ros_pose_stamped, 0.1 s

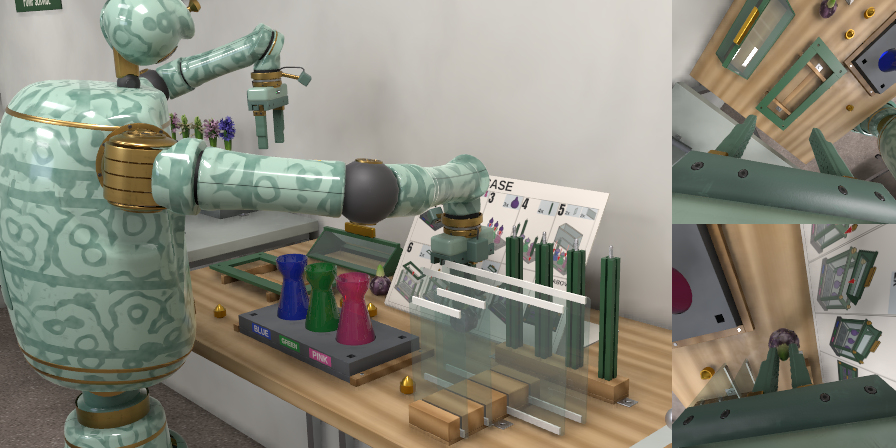R 604 -153 96, 1 1 -100, 92 39 1, 15. L 404 412 317, 0 0 -100, -61 -79 0, 74. Base. Camera 5 -1465 600, 27 93 -24, 96 -29 -5
right_pose: {position: {x: 0.6037, y: -0.1527, z: 0.0959}, orientation: {x: 0.554, y: 0.832, z: 0.004, w: 0.001}}
right_gripper: {position: 0.0154}
left_pose: {position: {x: 0.4037, y: 0.4122, z: 0.3171}, orientation: {x: -0.947, y: 0.322, z: -0.001, w: 0.001}}
left_gripper: {position: 0.0742}
base: {forward: 0.0000, left: 0.0000, turn_left: 0.000}

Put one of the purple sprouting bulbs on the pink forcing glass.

right_pose: {position: {x: 0.5930, y: -0.1498, z: 0.1353}, orientation: {x: 0.554, y: 0.832, z: 0.004, w: 0.000}}
right_gripper: {position: 0.0133}
left_pose: {position: {x: 0.4033, y: 0.4123, z: 0.3172}, orientation: {x: -0.947, y: 0.322, z: -0.001, w: 0.002}}
base: {forward: 0.0001, left: -0.0001, turn_left: 0.000}
